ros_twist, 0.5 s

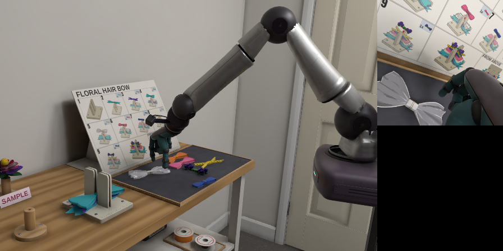R 645 12 47, 0 0 -100, 77 -63 0, 37, tips 15 11 124, 15 83 126, 6 44 74, -10 41 65, -22 39 59. Base. Camera 246 1155 489, 25 -94 -25, -96 -27 5

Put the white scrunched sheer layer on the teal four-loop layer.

twist: {linear: {x: -0.003, y: 0.000, z: -0.013}, angular: {x: 0.00, y: 0.00, z: -0.04}}
gripper: {position: 0.038}
thumb: {thumb_x: 0.000, thumb_y: 0.000, thumb_z: 0.000}
index: {index_x: 0.000, index_y: 0.000, index_z: 0.000}
middle: {middle_x: 0.000, middle_y: 0.000, middle_z: 0.000}
ring: {ring_x: 0.000, ring_y: 0.000, ring_z: 0.000}
little: {little_x: 0.000, little_y: 0.000, little_z: 0.000}
cmd_vel: {linear: {x: 0.000, y: 0.000}, angular: {z: 0.000}}
